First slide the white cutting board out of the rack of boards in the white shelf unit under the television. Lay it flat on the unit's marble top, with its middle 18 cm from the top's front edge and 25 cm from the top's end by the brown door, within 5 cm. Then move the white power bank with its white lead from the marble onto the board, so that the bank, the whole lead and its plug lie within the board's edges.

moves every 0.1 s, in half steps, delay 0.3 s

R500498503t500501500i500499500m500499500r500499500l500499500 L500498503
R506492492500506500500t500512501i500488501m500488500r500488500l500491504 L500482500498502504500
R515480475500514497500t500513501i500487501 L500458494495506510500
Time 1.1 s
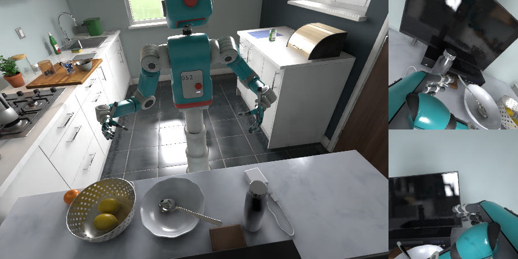C538 R422609395585532459474456414064t510492581i514569582m503570583r492570580l481569568e430614463 L538610402407517468464474590063t510508581i514431582m503430583r492430580l481431568e556605482

R518464461502522493500t500508500i500490500m500489500r500490500l500492503 L502430487495510515500
R514452454502530490500t500511500m500499500 L503408483494514520500
R500446459499532487500t500502500m500498500r500498500 L505396479491516520500
R483446467499534484500t501515498i500493499m500495499 L505392479491516517500
R463452478502532485500t500497500i500501500m500498500 L508392479491516514500
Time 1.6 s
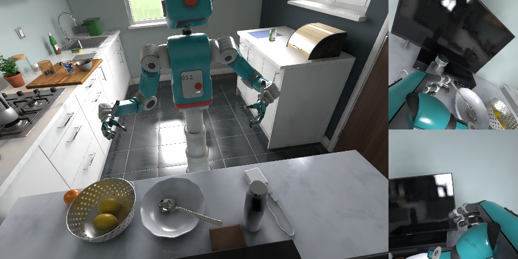C538 R424604389581530449463458417043t510504582i514556583m503557583r492558580l481559572e432615463 L538600400404509473471474592063t510508581i514431582m503430583r492430580l481431568e559604479

R447456487503532483500t500496500i500502500 L508392479488514511500
R434464499503532480500 L509392480487514509500
R422472510503532480500 L513390482487512507500
R413482521503530480500 L517390486489508505500
R410490530503530480500 L519392494489504502500
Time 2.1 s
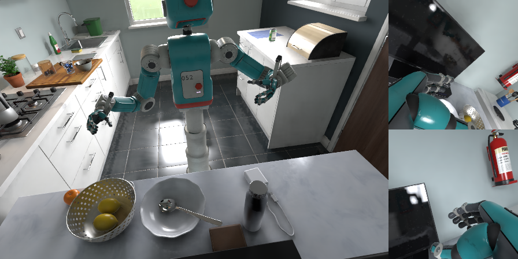C538 R416591381566521428435467432038t510508582i514555583m503556583r492557580l481558572e430614459 L540571394401494487488480597063t510508581i514431582m503430583r492430580l481431568e569597465

R409500541503532480500 L520392501487500504500
R411510548503532483500 L522392506487496504500
R415520552503532483500 L524392514487490507500
R419528557502532482500 L522392521487484509500
R426538561501532483500 L522394526490480512500
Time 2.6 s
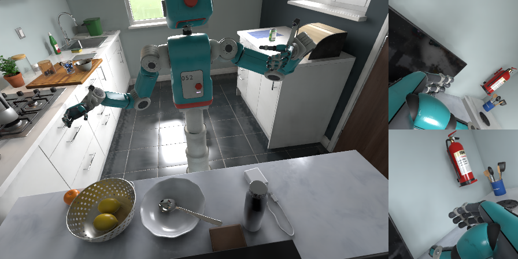C538 R392588387546513412414482452040t510506582i514556583m503556583r492557580l481558572e425612460 L545543391401490492493490599063t510508581i514431582m503430583r492430580l481431568e576583452

R431546564500532486500 L522396532490476515500
R446546559500530489500 L517410533491478514500
R462538547499524490500 L513430529491482511500
R479524528500514494500 L509458519494488508500
R491510511 L503482509498494504500
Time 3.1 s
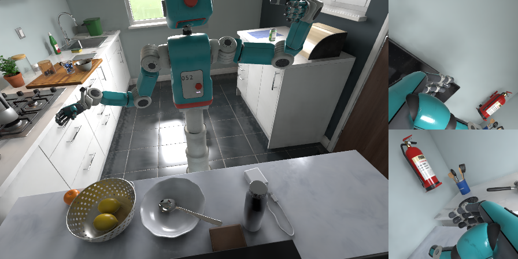C538 R372597402521509403402496479040t510506582i514556583m503556583r492557580l481558572e426612464 L551515397405479478478499597063t510508581i514431582m503430583r492430580l481431568e579568451

hold
hold
hold
hold
hold
R498498504 L498498504
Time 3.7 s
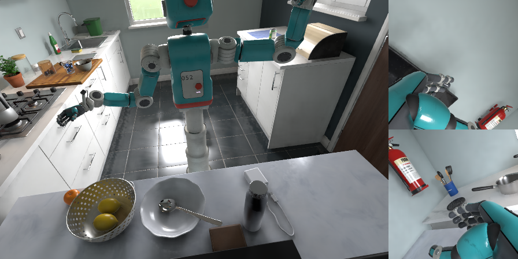C538 R368601407513509401401500487040t510506582i514556583m503556583r492557580l481558572e428613465 L553507399408474471471500596063t510508581i514431582m503430583r492430580l481431568e580564453

L497498506
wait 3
R499502501 L500502503
R499506501e502508496 L500506503e501506501
R500514503e502516496 L499512501e500514497
R500520503e500522500 L499520501e500524494
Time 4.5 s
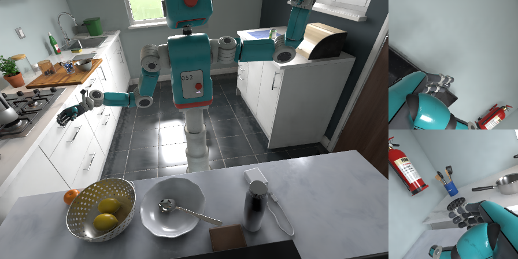C538 R368601407513509401401500487040t510506582i514556583m503556583r492557580l481558572e428612465 L552507400408474472471500596063t510508581i514431582m503430583r492430580l481431568e580564453

R499526501e499526501 L500526503e499530493
R497532503e499532501 L498532504e500536494
R498538504e500538500 L497540503e500542494
R500544503e500542500 L499546501e500548497
R499550501e503544500 L500550503e501550501
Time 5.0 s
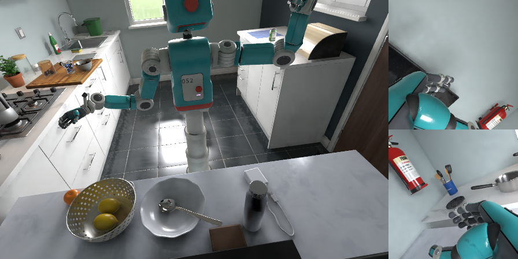C538 R368605407513509401401500487040t510506582i514556583m503556583r492557580l481558572e428617465 L553511400408474472471500596063t510508581i514431582m503430583r492430580l481431568e580568452

R499554501e501544499 L498552504e501552504
R500546503e501544499 L498546504e500548497
R500544503e501544499 L500544503e500546494
R499542501e500542500 L499542501e500544494
R499542501e500542500 L499542501e500544494
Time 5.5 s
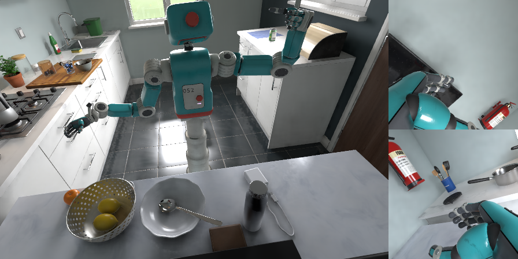C538 R368618407513509401401500487040t510506582i514556583m503556583r492557580l481558572e429628465 L552524400408474472471500596063t510508581i514431582m503430583r492430580l481431568e580580453

R500542503e500542500 L498542504e500544494
R500544503e500542500 L498544504e500546497
R499542501e500542500 L500540503e500544494
R499542501e499542499 L499542501e500544494
R499544501e501542499 L499544501e500546497
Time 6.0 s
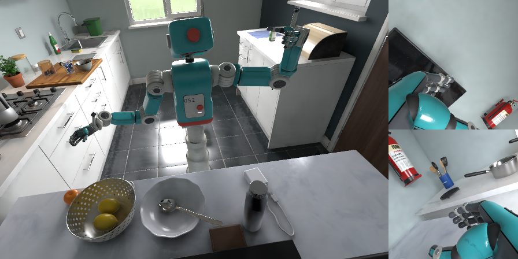C538 R368629407513509401401500487040t510506582i514556583m503556583r492557580l481558572e429639465 L552535399408474471471500596063t510508581i514431582m503430583r492430580l481431568e580592451

R500544503e501542499 L499544501e500544497
R500540503e500542500 L498540504e502542496
R499540501e499542499 L498540504e500542494
R499544501e500542497 L500544503e502546496
R499544501e501542499 L500544503e502546496
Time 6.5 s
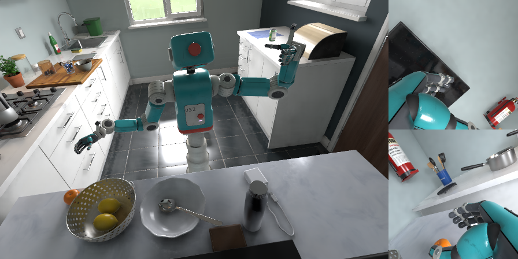C538 R368641407513509401401500487040t510506582i514556583m503556583r492557580l481558572e429650465 L552547399408474472471500596063t510508581i514431582m503430583r492430580l481431568e580604451

R500542503e500542500 L499540501e500544494
R500540503e500542500 L497540503e500542494
R499544501e500542497 L500544503e502546496
R499542501e500542497 L500544503e502546496
R500540503e500542500 L499540501e500544494
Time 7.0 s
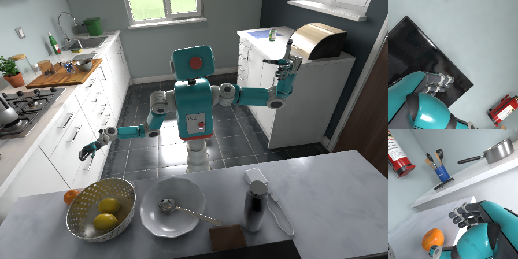C538 R368652407513509401401500487040t510506582i514556583m503556583r492557580l481558572e429661465 L552558399408474472471500596063t510508581i514431582m503430583r492430580l481431568e580616450

R500544503e501542499 L498542504e500544494
R499544501e500542497 L498542504e502544496
R499544501e500542497 L499544501e500546494
R499540501e500542497 L499540501e500544494
R500542503e501542499 L500542503e500544494
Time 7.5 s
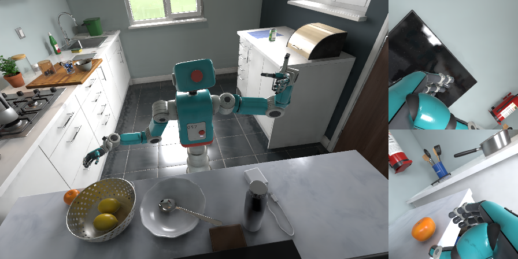C538 R368663407513509401401500487040t510506582i514556583m503556583r492557580l481558572e429672464 L552570399408474471471500596063t510508581i514431582m503430583r492430580l481431568e580628449

R500542503e501542499 L500542503e500544494
R499542501e500542497 L500542503e500544494
R499542501e500542497 L498540504e500544494
R499544501e501542499 L498542504e500546494
R500542503e501542499 L499542501e500544494
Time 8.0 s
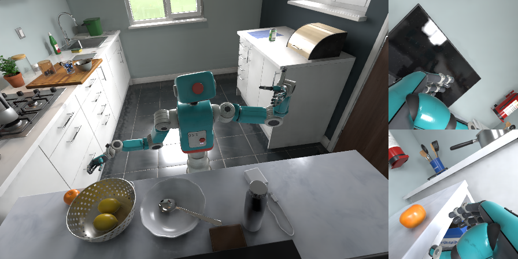C538 R368675407513509401401500487040t510506582i514556583m503556583r492557580l481558572e429683464 L553581399408474471471500596063t510508581i514431582m503430583r492430580l481431568e581639448

R500542503e500542497 L499542501e502546493
R499540501e500542497 L498542504e502544493
R499542501e500542497 L498542504e502546493
R500542500e502542496 L498542504e502544493
R500542503e502542496 L500540503e502544493
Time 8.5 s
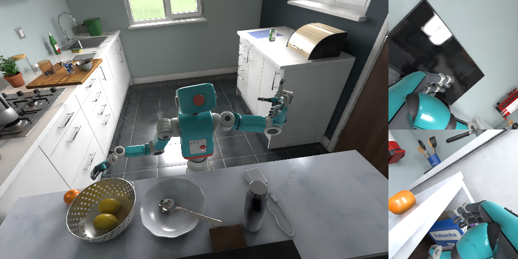C538 R368686407513509401401500487040t510506582i514556583m503556583r492557580l481558572e430694463 L553592399408474471471500596063t510508581i514431582m503430583r492430580l481431568e581651446

R500538503e501540499 L500538503e502540496
R499532501e499538501 L498532504e501532499
R499526501e499532501 L498524504e503526500
R499518501e499522499 L498516504e501518499
R500510503e501512499 L498510504e500512497
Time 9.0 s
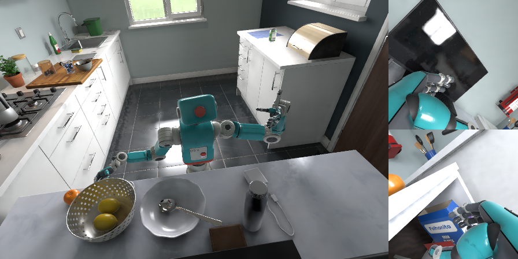C538 R368697407513509401401500487040t510506582i514556583m503556583r492557580l481558572e430705463 L553603399408474471471500596063t510508581i514431582m503430583r492430580l481431568e581663445

hold
hold
hold
R500508500 L500506500
R500520500e500518497 L500518500e500520497
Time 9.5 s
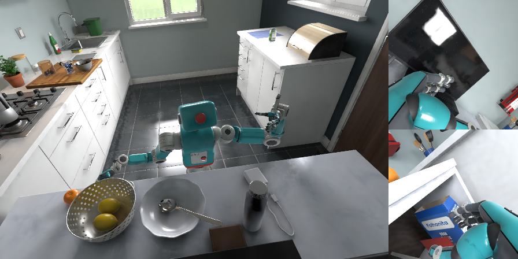C538 R368701407513509401401500487040t510506582i514556583m503556583r492557580l481558572e430710463 L552607400408474472471500596063t510508581i514431582m503430583r492430580l481431568e581667445

R499536501e500534497 L499536499e502536496
R499548501e502544496 L500548500e500550492
R499552501e503544492 L500554500e500558486
R499548501e502542493 L500548503e499552487
R499542501e502540496 L498540504e500544492
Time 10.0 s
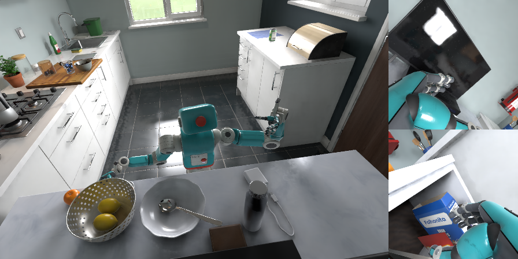C538 R368706407513509401401500487040t510506582i514556583m503556583r492557580l481558572e430714462 L552613399408474472471500596063t510508581i514431582m503430583r492430580l481431568e581671444

R500530503e499538499 L498530507e503532500
R500514503e499526501 L498514507e504514507
hold
hold
hold
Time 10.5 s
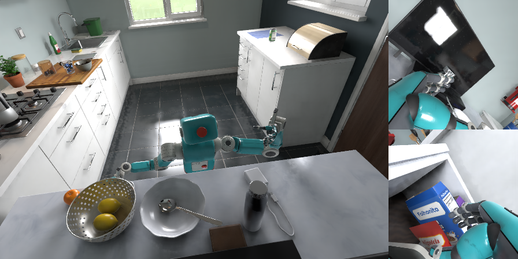C538 R368717407513509401401500487040t510506582i514556583m503556583r492557580l481558572e430725461 L552623400408474472471500596063t510508581i514431582m503430583r492430580l481431568e582683442

hold
hold
R502530476487500501500
R505560449474498505500
R505572435469498507500
R506572434469498507500
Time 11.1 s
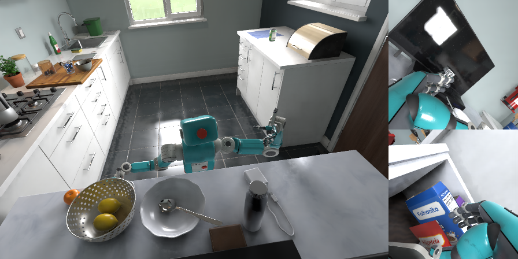C538 R368717407513509401401500487040t510506582i514556583m503556583r492557580l481558572e430726462 L552623400408474472471500596063t510508581i514431582m503430583r492430580l481431568e582683443

R508572435470498506500
R508566441471500508500 L498500504
R504540463483500505500
R502514487
R500504500500500500500
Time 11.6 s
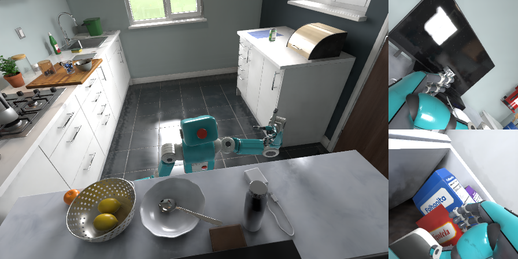C538 R370733391515483402401491487040t510506582i514556583m503556583r492557580l481558572e432732439 L552623400408474472471500596063t510508581i514431582m503430583r492430580l481431568e582683443

hold
hold
hold
R502500482t500504500i500495500m500495500r500495500l500494500
R504500461
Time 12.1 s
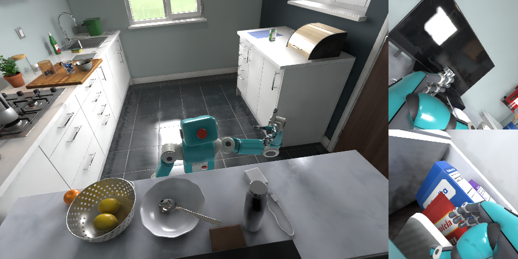C538 R370739386515476404402488488040t510506582i514556583m503556583r492557580l481558572e429731432 L552623400408474472471500596063t510508581i514431582m503430583r492430580l481431568e582683443

R506500451t500505500i500495500m500495500r500495500l500495500
R506500451t500504500i500495500m500495500r500495500l500494500
R506500451t500504500i500495500m500495500r500495500l500494500
R506500454t500504500i500495500m500495500r500495500l500494500
R504498472t500505500i500495500m500495500r500495500l500495500
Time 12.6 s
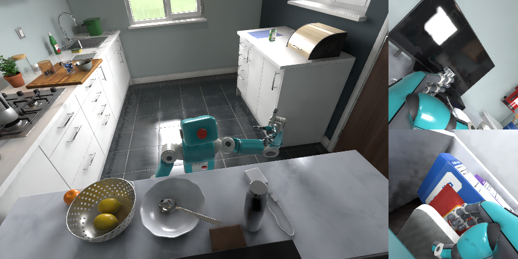C538 R371739378515476404402488488030t510511582i514551583m503551583r492551580l481552572e429730428 L552623400408474472471500596063t510508581i514431582m503430583r492430580l481431568e582683443

Rt500505500i500495500m500495500r500495500l500495500
Rt500505500i500495500m500494500r500495500l501495500
Rt500505500i500495500m500494500r500494500l501495500
Rt500506500i500495500m500494500r500494500l500495500
Rt500506500i500494500m500494500r500494500l500495500
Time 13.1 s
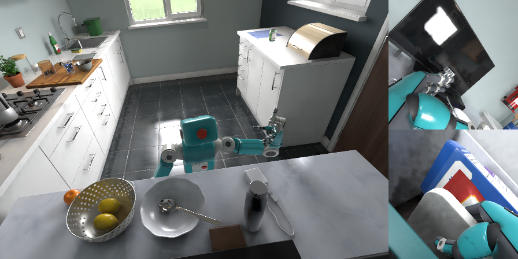C538 R372739371515476404402488488016t510517582i514543583m503543583r492543580l481543572e428728423 L552623400408474472471500596063t510508581i514431582m503430583r492430580l481431568e582683443

Rt500509497i500495498m500497498r500494500l500496500
R500500500t503525488i499488494m500494496l500497500
Rt505536475i499482489m501491493r501494497
Rt506537472i499480488m501489493r501492496l501498499
Ri499479488m501488494r502491496l501497499
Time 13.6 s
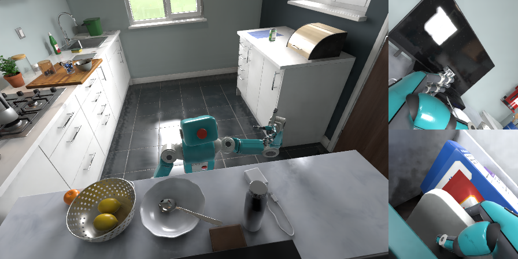C538 R372739371515476404402488488008t510520583i514538583m502537583r491536581l482535572e428728423 L552623400408474472471500596063t510508581i514431582m503430583r492430580l481431568e582684443

Rt505536473r502492496
hold
R500500506
R498498521
R496496542
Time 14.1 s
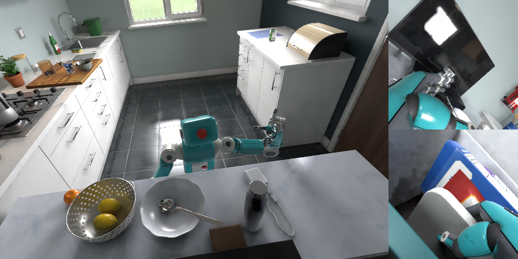C538 R372739370515476404402488488006t511522582i514538582m500537583r492536581l481535572e428728423 L552623400408474472471500596063t510508581i514431582m503430583r492430580l481431568e582684443

R492494562
R490492575r500494497
R490490583499500499500
R491486587
R490480592496500498500
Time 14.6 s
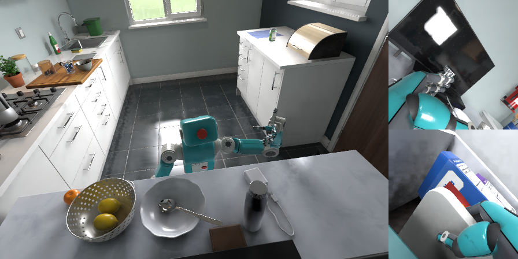C538 R371738380515476404402488488006t511522582i514538582m501536582r492535580l482533572e429730427 L552623400408474472471500596063t510508581i514431582m503430583r492430580l481431568e582684443

R488476593494500497500
R488474596492498497500
R488474599492498497500
R492470600494502497500
R499468599494504497500
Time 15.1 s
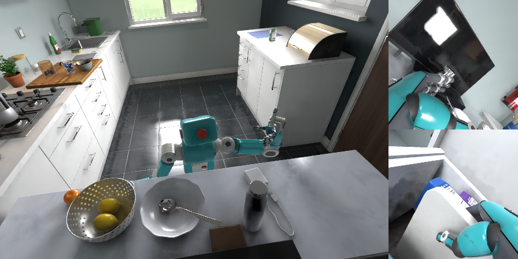C538 R368734404515473405401490488006t512522582i514538583m500536582r492534580l482533572e430732440 L552623400408474472471500596063t510508581i514431582m503430583r492430580l481431568e582683443

R508466596494506497500
R514464597496508498500t505536473m503488493r501496498l499500500
R521462596497512500500
R525462594499514499500
R529462593499514499500m501489494l500499500
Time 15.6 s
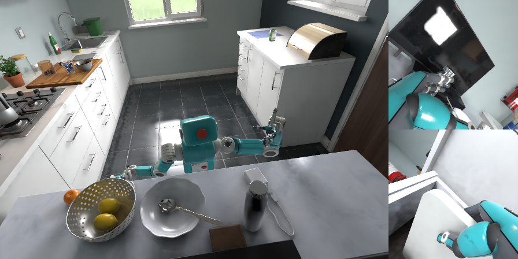C538 R368727430511471405401491491006t510522582i514538583m500536582r491534580l482533572e431729454 L552623400408474472471500596063t510508581i514431582m503430583r492430580l481431568e582684443

R530462590500514500500
R524468573500512500500
R518478554497508500500m500490495
R509488530
hold
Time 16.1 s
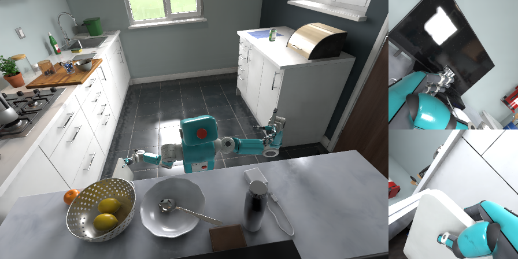C538 R374718454500476403400492502006t510521582i514538582m503536583r492535580l481533572e439727467 L552623400408474472471500596063t510508581i514431582m503430583r492430580l481431568e582684443

Rt506537473m502489494l501499500
hold
hold
R499494501 L500496503
R499486501e503490500 L501486504e500488503
R501476501e503480500 L500474506e500476503
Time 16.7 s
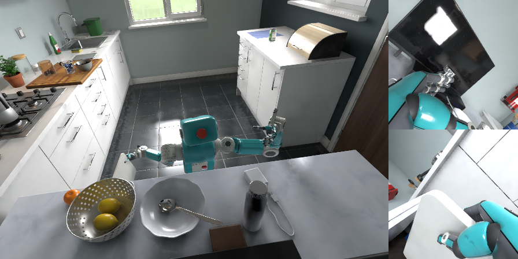C538 R376716459497476403400492505006t509521582i514538582m501536583r492535580l481533572e441725470 L552623400408474472471500596063t510508581i514431582m503430583r492430580l481431568e582684443

R501464501e504470499 L500462506497500500500e500464506
R499454501494502500500e503466500 L500454503e500452511
R499446501492502500500e503464500 L500446503e499442517
R500448500e503462500 L500448503e500444514
R500452500e501462499 L500454503e498452507
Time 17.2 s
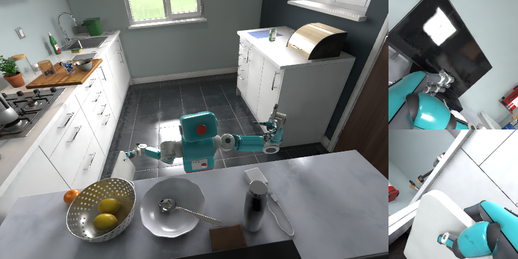C538 R376710459497476403400492505006t509521582i514538582m501536583r492535580l481533572e442721471 L552617401408474472471501596063t510508581i514431582m503430583r492430580l481431568e582679444

R501456501e500462500 L501458501e499456501
R501454501e500462500 L501456501e499456501
R499454501r501497499e500460500 L501456501e499456501
R499454501494500500500e500460500 L500456503e499456501
R501452501e500460500 L500454503e499452501
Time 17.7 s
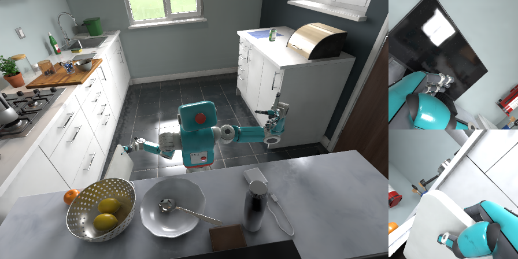C538 R376698459497474403400492506006t509521582i514538582m501536583r492535580l481533572e442710471 L552604401408474472471501596063t510508581i514431582m503430583r492430580l481431568e582665447

R501452501e500460500 L501454501e499454501
R500452500e500460500 L500454500e499454499
R500454500e500460500 L500456500e499456499
R500454500e500460500 L499456501e499458499
R500454500e499460499 L501458501e497458497
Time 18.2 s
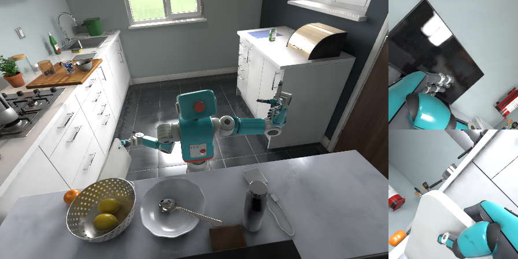C538 R375686459497474404400492506006t509521582i514538582m501536583r492535580l481533572e443699472 L552592401408474472471501596063t510508581i514431582m503430583r492430580l481431568e581653447

R501456501e499460499 L501460501e497462497
R500464503e497460497 L500468500e497468497
R499476501e497474497 L500480500e497480497
R500488500496500501500e497492497 L500492500501500499500e499492496
Re499502496
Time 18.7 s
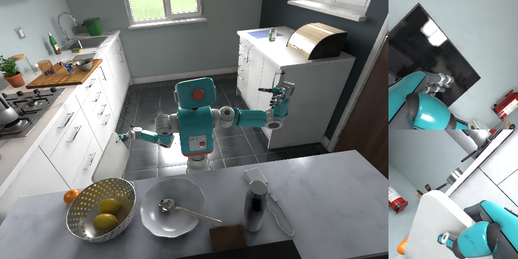C538 R376675459497474404400492506006t509521582i514538582m501536583r492535580l481533572e443688473 L552581400408474472471501596063t510508581i514431582m503430583r492430580l481431568e581642447

hold
hold
R500492503494498500500t508537473 Lt500499500i500501500m500501500r500501500l500501500
R500470506493496498500 Lt500488501i500512501m500512500r500512500l500509504
R503442509490492495500 Lt500488503i500507502m500505501r500508500l500505503
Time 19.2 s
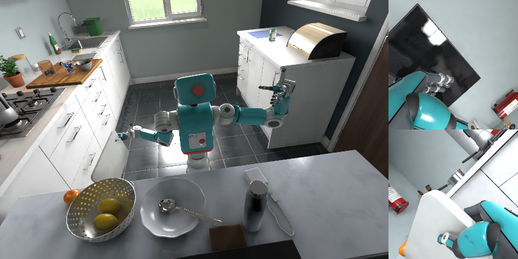C538 R375673459497474403401491506006t509521582i514538582m501536583r492535580l481533572e443685472 L552580400407475472471500596063t510508581i514431582m503430583r492430580l481431568e580639446

R504416513486486494500 Lt500496500i500502500m500503500r500503500l500501501
R507396516482482489500 Lt500499499i500501499m500504499r500503500l500503501
R509388516479480484500 Lt500502499i500501499m500504500r500504500
R512390513479478481500 Lt500499499i500502499m500504500
R512390507478480482500 Lt500493500i500503500m500502500
